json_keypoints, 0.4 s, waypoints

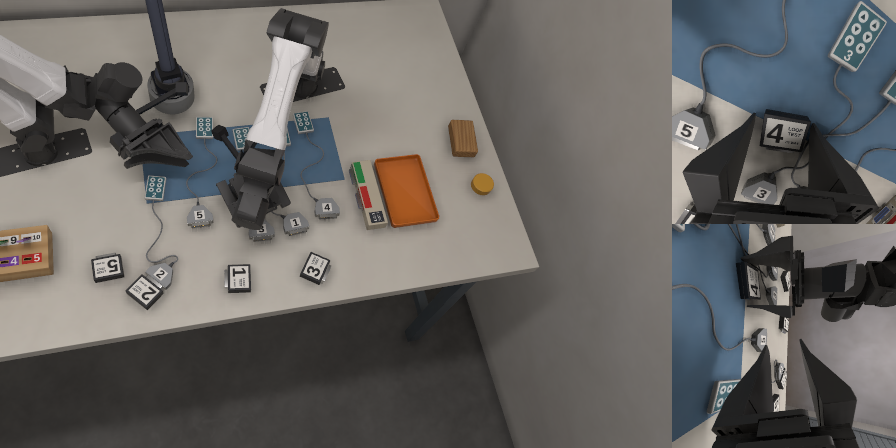R 223 -33 895, 88 38 -30, 25 16 95, 40. L 276 68 820, -23 -1 -97, -13 99 2, 71. Camera 887 -165 1984, -35 30 -89, 39 91 15
{"right": {"points": [117.7, -78.6, 930.5, 215.3, -38.0, 866.3, 230.5, -28.3, 923.7]}, "left": {"points": [304.1, 69.0, 936.9, 270.3, 112.9, 821.1, 281.7, 22.7, 819.4]}}

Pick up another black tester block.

{"right": {"points": [117.7, -78.4, 930.7, 215.4, -37.9, 866.6, 230.6, -28.3, 923.9]}, "left": {"points": [304.4, 68.9, 934.6, 271.3, 100.1, 818.8, 279.5, 35.7, 817.4]}}
